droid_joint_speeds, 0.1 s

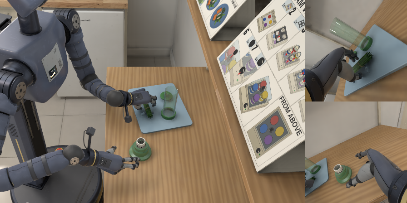R joints 0 57 -18 126 38 -35 85, 488 -187 104, 25 78 -58, 95 -30 0, 96, tips 15 -9 124, 23 101 126, 6 102 125, -10 40 66, -22 39 59. L joints 13 1 -40 109 -55 -107 44, 476 161 36, 8 48 -87, -80 -49 -34, 45, tips 14 -17 125, 24 -77 125, 6 -77 125, -10 -41 66, -21 -39 60. Torso joints 726. Base. Camera 730 -928 1175, -14 70 -70, 96 27 7

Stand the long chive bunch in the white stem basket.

[-0.02, 0.01, 0.01, 0.01, 0.00, 0.01, 0.00, 0.00, 0.000, 0.000, 0.000, 0.000, 0.000, 0.000, 0.000, 0.000, 0.000, 0.000, 0.000, 0.000, 0.000, 0.000, 0.000, 0.00, 0.00, -0.01, 0.01, -0.01, -0.01, 0.00, 0.62, -0.001, -0.020, 0.000, 0.000, 0.017, 0.000, 0.000, 0.015, 0.000, 0.000, 0.000, 0.000, 0.000, 0.000, 0.000, -0.001, 0.000, 0.000, 0.00]
